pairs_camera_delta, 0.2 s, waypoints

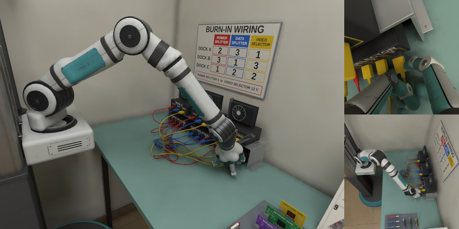R 260 200 848, 36 60 72, -57 75 -33, 39, tips 0 28 100, 14 0 144, 16 22 108, -16 22 108, -18 -2 146. Base. Camera 1305, 6 -93 -36

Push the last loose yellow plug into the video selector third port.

position x=+2 y=+0 z=+1 rotation rx=+0.0 ry=+0.0 rz=+0.1 grip=-1 thumb thumb_x=+0 thumb_y=+0 thumb_z=+0 index index_x=-18 index_y=+0 index_z=-11 middle middle_x=+0 middle_y=+0 middle_z=+0 ring ring_x=+0 ring_y=+0 ring_z=+0 little little_x=+18 little_y=+2 little_z=-10 | base forward=+0 left=+0 turn_left=+0.0
